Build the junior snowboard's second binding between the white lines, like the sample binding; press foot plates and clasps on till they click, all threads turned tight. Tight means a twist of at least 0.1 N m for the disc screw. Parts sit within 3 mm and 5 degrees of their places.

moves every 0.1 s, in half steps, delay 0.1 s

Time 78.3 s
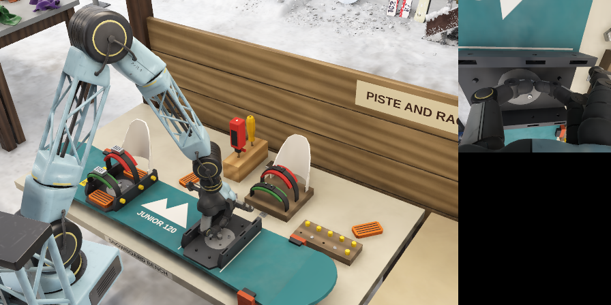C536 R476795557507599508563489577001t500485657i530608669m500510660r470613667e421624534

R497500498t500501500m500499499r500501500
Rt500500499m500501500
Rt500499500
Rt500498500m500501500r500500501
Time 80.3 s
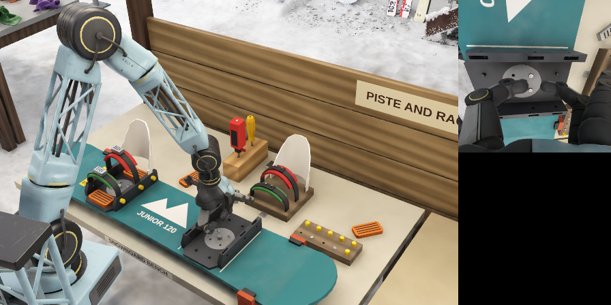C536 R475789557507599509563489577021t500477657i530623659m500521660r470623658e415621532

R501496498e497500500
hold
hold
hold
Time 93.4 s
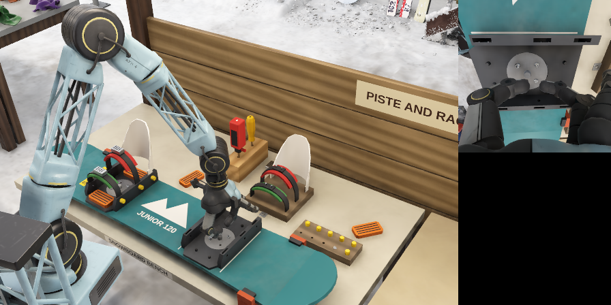C536 R479789551503600504565495576017t500479658i530624657m500519660r470617664e417622533

Rr500505496
Rr500505496
Rr500505496
R503504500500494500500t500501500m500499500r500503497
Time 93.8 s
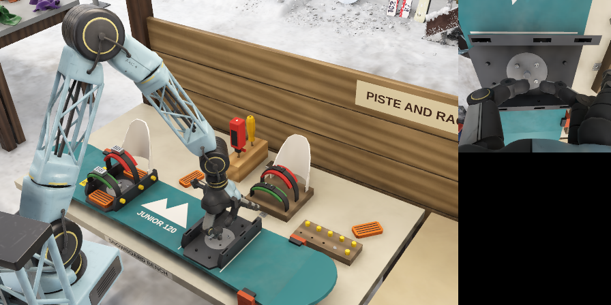C536 R479790551504600504565494576017t500479658i530624657m500519660r470622660e417622533

R508510499500482500500
R515518497500470500500
R520526498500460500500
R517530498500466500500
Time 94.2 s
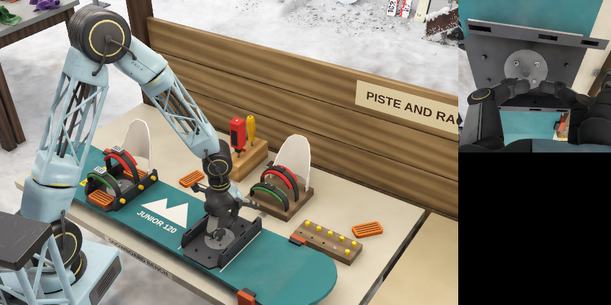C536 R481792550503600504553495585015t500480658i530624657m500518660r470624657e421623533

R508530499500480500500
R502522501
R500514500
R500508500
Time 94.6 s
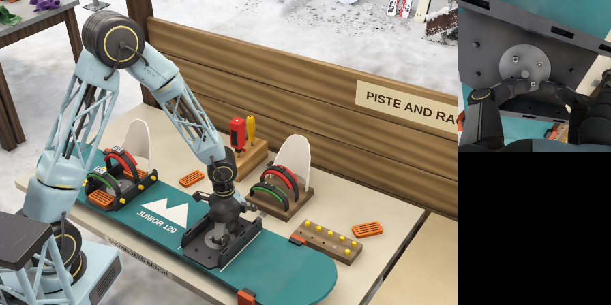C536 R482797550502600504542495591014t500480657i530624657m500518660r470624657e428627533

Rt500499501
Rt500499502
hold
Rm500501500
Rt500498502
R500504500t500498503
Rt500501502m500497500
Rt500503501m500495500
hold
Rt500503501m500495500
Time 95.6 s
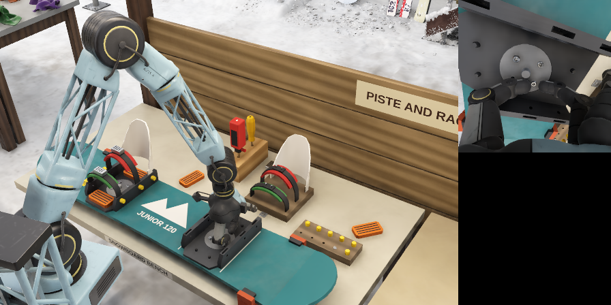C536 R482797550502600504542495591011t500482657i530624657m500516660r470624657e428627533

Rt500503501m500495500
hold
Rt500498501m500499500
Rt500499500i500497503m500497498r500496503
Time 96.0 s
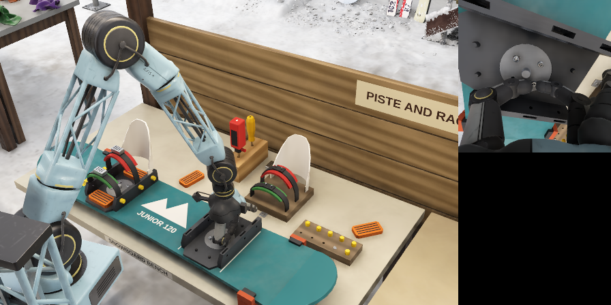C536 R482797550502600505542495591004t500484657i530624657m500512660r470624657e428627533

Ri500495504r500493506
Rt500501500i500494505r500492506
R500502500i500492506r500493506
R500500500r500492506
R500498500i500494505r500493505
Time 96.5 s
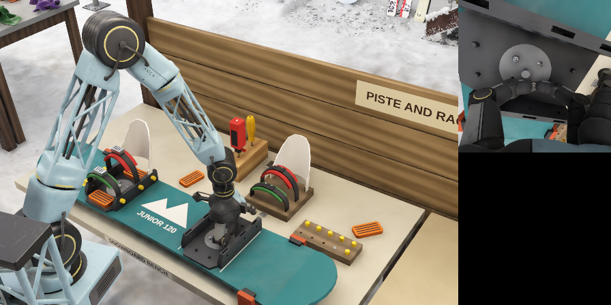C536 R482797550502600505542495591004t500484656i530618662m500511659r470617663e428627533

R500494500i500495504
R500492500i500495504m500498500r500496502
R500490500i500495504
R500494500m500497499r500498501
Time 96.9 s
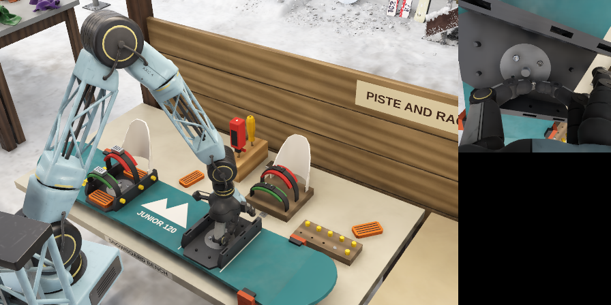C536 R482796550503600505542495591004t500484657i530612667m500511659r470610668e427626532

R500494500t500502500
R500494500i500500499
Ri500502499
Ri500501499m500497499
